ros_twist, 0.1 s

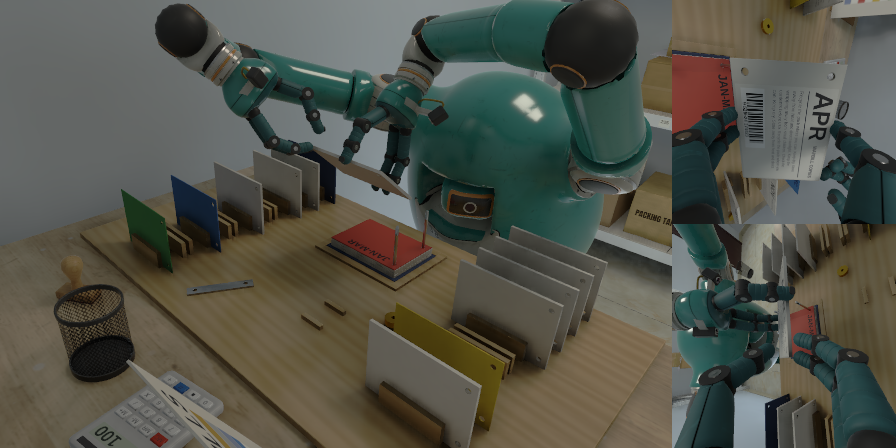R 438 -97 241, -54 54 -64, 76 0 -65, 20, tips 0 -19 145, 12 18 146, -12 18 147. L 384 -21 192, 64 2 -77, 77 2 64, 99, tips 0 59 146, 12 -57 147, -12 -57 147. Base. Camera 962 488 512, -62 -62 -48, -71 70 2

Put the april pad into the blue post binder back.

right_twist: {linear: {x: -0.071, y: -0.139, z: -0.035}, angular: {x: -0.43, y: -0.61, z: 0.12}}
right_gripper: {position: 0.030}
right_thumb: {thumb_x: 0.000, thumb_y: 0.034, thumb_z: 0.000}
right_index: {index_x: 0.000, index_y: -0.041, index_z: 0.000}
right_middle: {middle_x: 0.000, middle_y: -0.031, middle_z: 0.000}
left_twist: {linear: {x: -0.062, y: -0.017, z: -0.067}, angular: {x: -0.01, y: 0.75, z: 0.02}}
left_gripper: {position: 0.084}
left_thumb: {thumb_x: 0.000, thumb_y: 0.000, thumb_z: 0.000}
left_index: {index_x: 0.000, index_y: 0.000, index_z: 0.000}
left_middle: {middle_x: 0.000, middle_y: 0.000, middle_z: 0.000}
cmd_vel: {linear: {x: 0.000, y: 0.000}, angular: {z: 0.00}}
